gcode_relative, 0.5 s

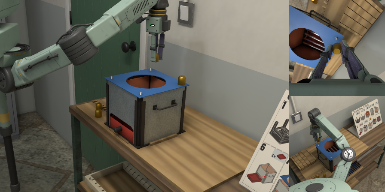R 745 45 256, 0 0 -100, 42 91 0, 25. Base. Camera 691 -1162 600, 1 92 -39, 100 0 4

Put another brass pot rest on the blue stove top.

G91 G1 X-4.0 Y0.7 Z-4.4 A0.2 B0.0 C1.4 S1.0
